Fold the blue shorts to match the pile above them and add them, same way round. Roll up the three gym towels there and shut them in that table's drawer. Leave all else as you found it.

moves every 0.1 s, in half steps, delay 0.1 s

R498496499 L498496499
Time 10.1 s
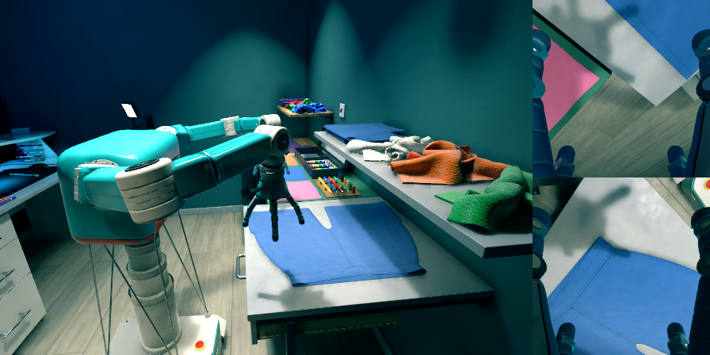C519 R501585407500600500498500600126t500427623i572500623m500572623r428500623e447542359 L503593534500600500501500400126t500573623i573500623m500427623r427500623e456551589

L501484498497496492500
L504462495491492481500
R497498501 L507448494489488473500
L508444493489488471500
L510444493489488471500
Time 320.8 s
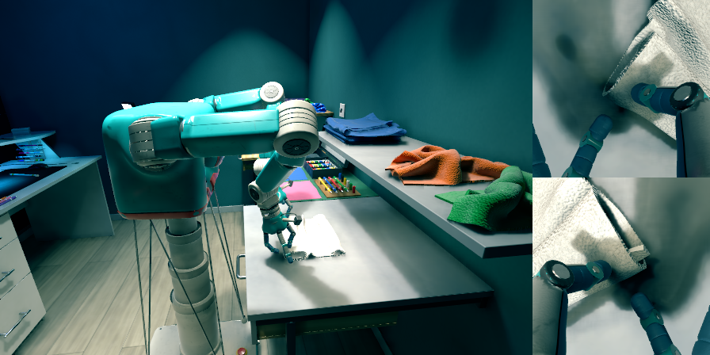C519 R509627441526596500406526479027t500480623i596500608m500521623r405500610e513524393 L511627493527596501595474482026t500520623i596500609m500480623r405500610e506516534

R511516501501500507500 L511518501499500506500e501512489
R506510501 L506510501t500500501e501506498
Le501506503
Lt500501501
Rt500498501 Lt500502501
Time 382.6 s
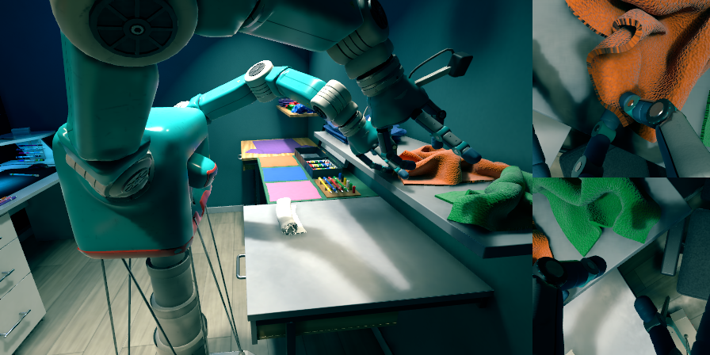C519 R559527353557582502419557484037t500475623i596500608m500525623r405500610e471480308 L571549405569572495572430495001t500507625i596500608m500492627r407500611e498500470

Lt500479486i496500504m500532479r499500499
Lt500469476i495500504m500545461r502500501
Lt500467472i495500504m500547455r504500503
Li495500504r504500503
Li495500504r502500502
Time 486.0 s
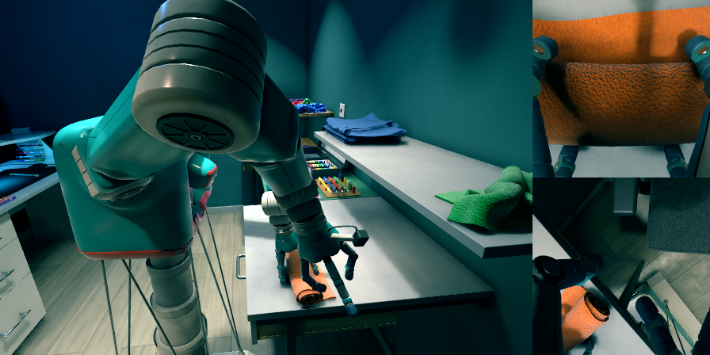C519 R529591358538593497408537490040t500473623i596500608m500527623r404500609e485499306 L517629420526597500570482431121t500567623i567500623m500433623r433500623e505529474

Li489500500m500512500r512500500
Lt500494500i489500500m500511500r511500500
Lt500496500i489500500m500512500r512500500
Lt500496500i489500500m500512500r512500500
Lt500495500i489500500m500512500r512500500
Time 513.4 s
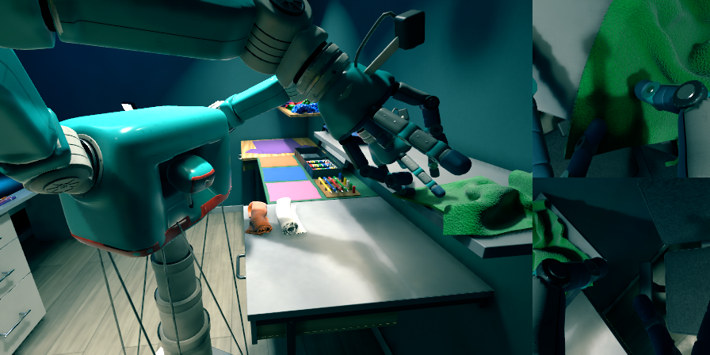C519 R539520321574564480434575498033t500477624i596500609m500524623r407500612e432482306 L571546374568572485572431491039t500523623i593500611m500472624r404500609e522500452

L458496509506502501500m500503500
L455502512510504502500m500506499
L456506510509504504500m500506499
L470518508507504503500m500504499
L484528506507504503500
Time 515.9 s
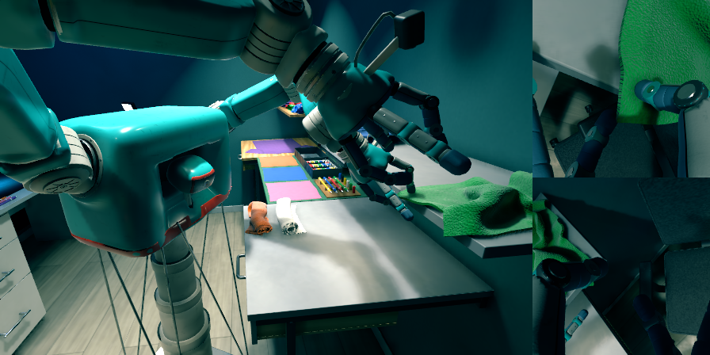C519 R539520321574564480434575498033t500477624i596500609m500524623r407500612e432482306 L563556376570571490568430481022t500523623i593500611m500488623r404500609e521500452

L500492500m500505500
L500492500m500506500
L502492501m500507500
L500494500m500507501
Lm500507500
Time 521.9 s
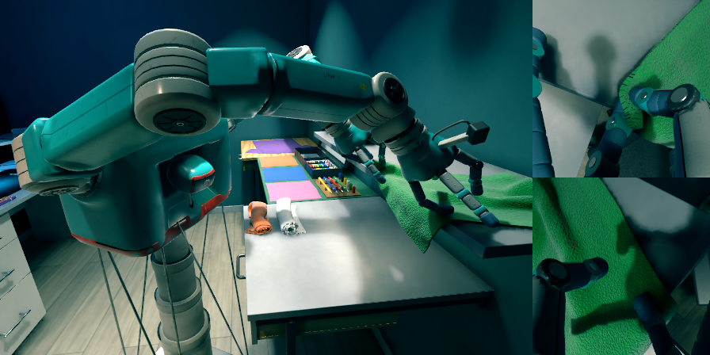C519 R576546351568572488429570513033t500477624i596500609m500524623r407500612e472500333 L564551410567574494572433481000t500517622i575500622m500507622r425500622e527489482

R497496501
hold
hold
R497500501
R497504501
R497508501
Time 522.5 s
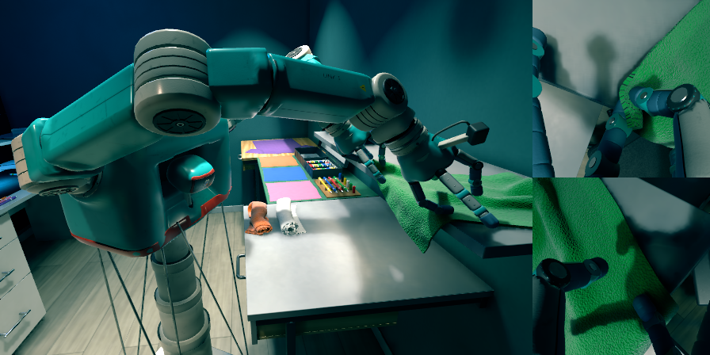C519 R576547351569572488429570513033t500477624i596500609m500524623r407500612e472500333 L563551410567574494572433481000t500517622i575500622m500507622r425500622e527489482

R497508501
R497506501
R499496502
Rm500504501
R500496500
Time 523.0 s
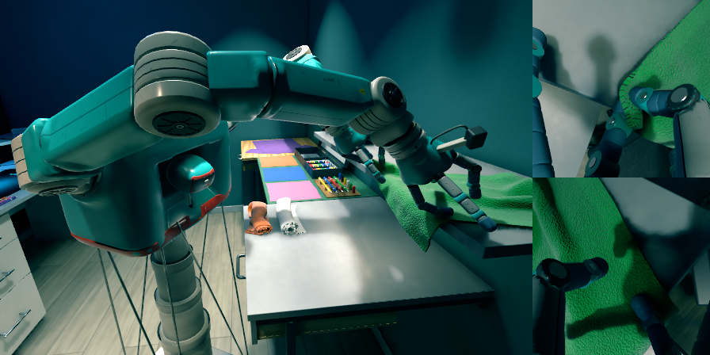C519 R576548351568572488429570513031t500477624i596500609m500522623r407500612e472501333 L563551410567574494572433481000t500517622i575500622m500507622r425500622e527489482

hold
Rm500503501
Rm500504501
hold
R497498501
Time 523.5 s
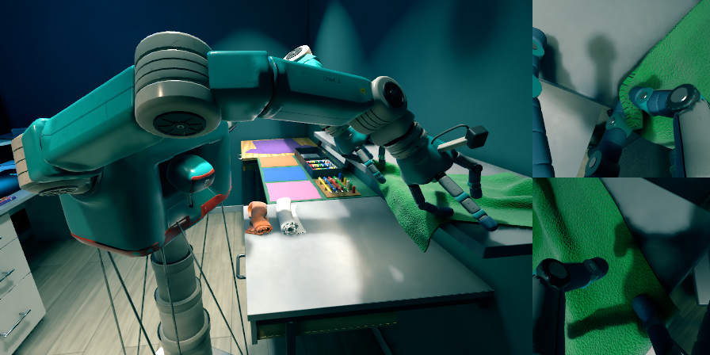C519 R576548351569572488429570513033t500477624i596500609m500523623r407500612e472501333 L563551410567574494572433481000t500517622i575500622m500507622r425500622e527489482

hold
R500500500
R505500498m500504502
R512500497
R517500497m500504502
R519502498m500504501
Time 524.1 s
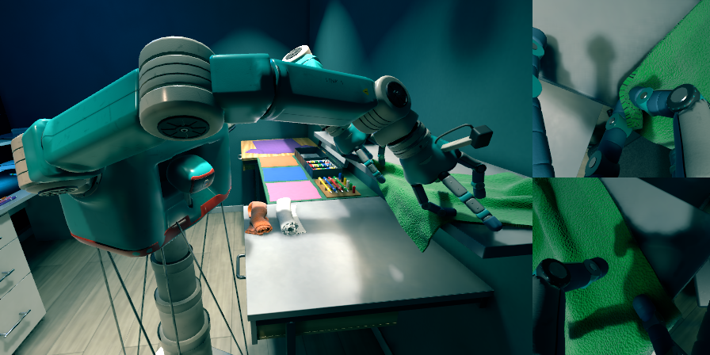C519 R578547350568572488429570513033t500477624i596500609m500523623r407500612e473502334 L563550410567574494572433481000t500517622i575500622m500507622r425500622e527489482

R519502498
R519502498498500499500
R520502496
R520502496
R517502497
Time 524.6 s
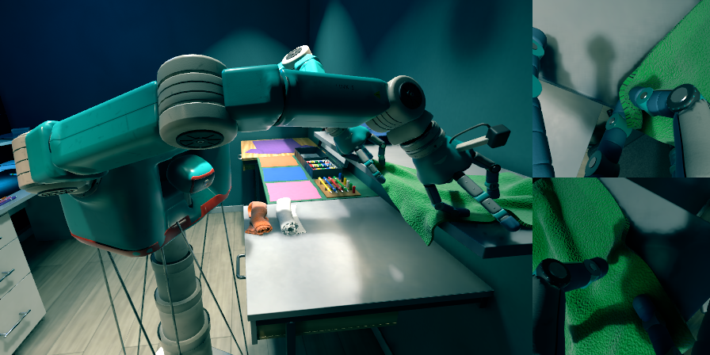C519 R583547349568572487429569512033t500477624i596500609m500523623r407500612e476506338 L563551410567574494572433481000t500517622i575500622m500507622r425500622e527489482

R517502497
R520502496m500505501
R520500496
hold
Rm500504501
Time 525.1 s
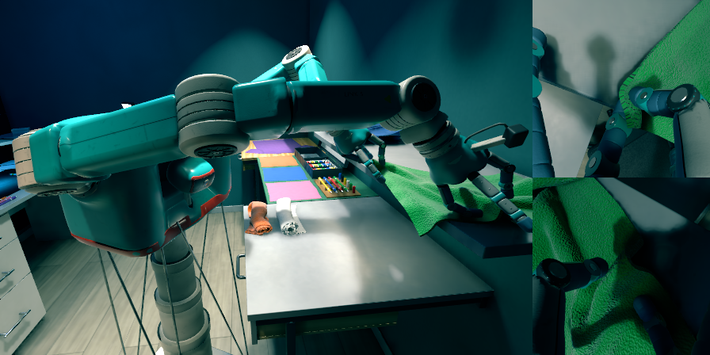C519 R587547348568572487429569512034t500477624i596500609m500524623r407500612e479511344 L563551410567574494572433481000t500517622i575500622m500507622r425500622e527489482

hold
hold
hold
hold
hold
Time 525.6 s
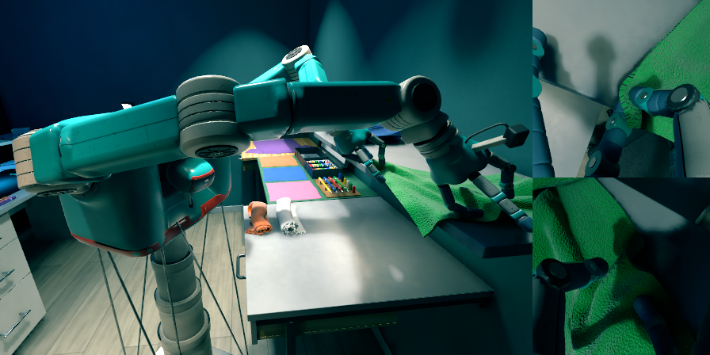C519 R587547348568572487429569512034t500477624i596500609m500524623r407500612e479511344 L563551410567574494572433481000t500517622i575500622m500507622r425500622e527489482

hold
R503502499
R507502499m500503501
R510500498501500498500
R512500499
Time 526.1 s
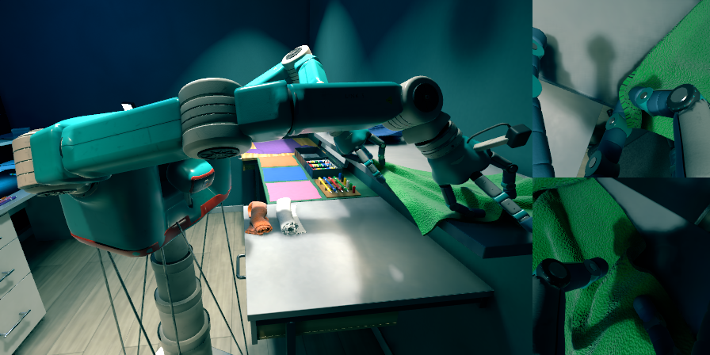C519 R588547348568572487429570512034t500477624i596500609m500524623r407500612e480512345 L563551410567574494572433481000t500517622i575500622m500507622r425500622e527489482

R513502500500500496500
R513502500
R512502499500500496500
R513502500
R514500498
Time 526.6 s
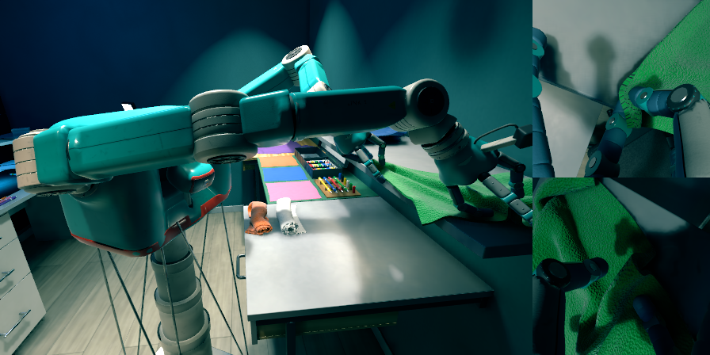C519 R591547348570570488431571512034t500477624i596500609m500524623r407500612e481515350 L563551410567574494572433481000t500517622i575500622m500507622r425500622e527489482

R509502500499502497500e509528553 Le501498498
hold
Rm500502501
hold
Rm500505502
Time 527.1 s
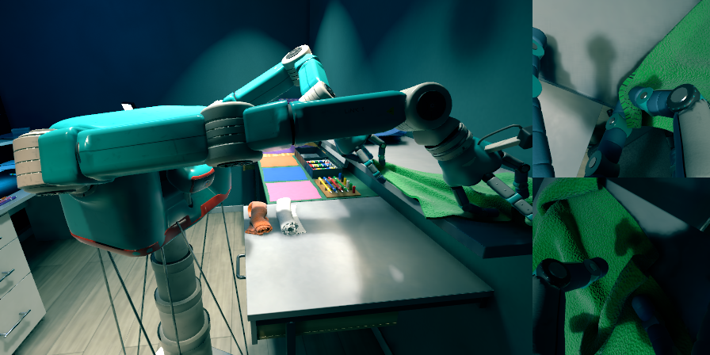C519 R593547348571570487432572513032t500477624i596500609m500523623r407500612e483520359 L563551410567574494572433481000t500517622i575500622m500507622r425500622e527489482

hold
R498496499t500498499m500506501
R498490499
R498482499t500499500m500506501e498488486
R496476498m500505501e497486483
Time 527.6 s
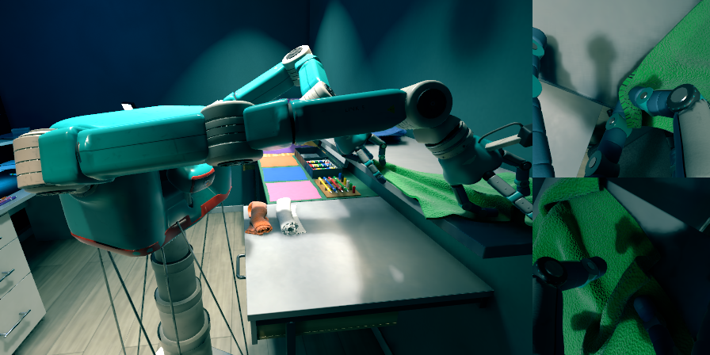C519 R593546348571570487432572513037t500475623i596500609m500526624r407500612e483519359 L564551410567574494572433481000t500517622i575500622m500507622r425500622e527489482

R495474497500498500500m500502500e496486485
R489478504500498500500m500498499e489470453
R480488504m500496499e479458426
R469500501
R470496503
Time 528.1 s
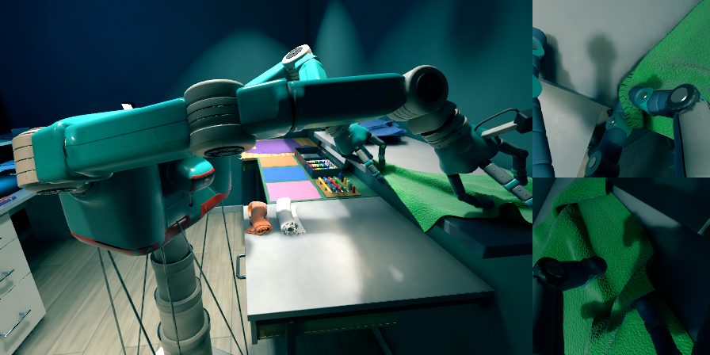C519 R590543348571569487432572512038t500475623i596500609m500526624r407500612e481512349 L563551410567574494572433481000t500517622i575500622m500507622r425500622e527489482

R468492507
R454494509
R440490510
R433492511e458448454
R435494512
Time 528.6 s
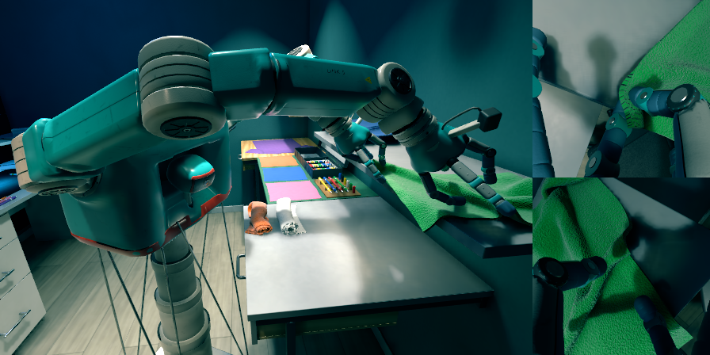C519 R578541350571569487432572512036t500475623i596500609m500525623r407500612e473501334 L563551410567574494572433481000t500517622i575500622m500507622r425500622e527489482

R448502511500496504500
R460510510499494506500
R466512511499494506500
R466512511499496506500
R464512510498496508500
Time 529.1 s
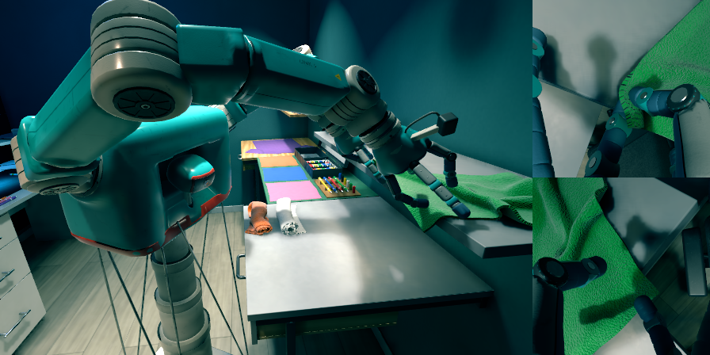C519 R565544352569572490429570509036t500475623i596500609m500525623r407500612e465494326 L564551410567574494572433481000t500517622i575500622m500507622r425500622e527489482

R468510507499496506500
R482504505498496504500
R494500504499498502500
hold
hold
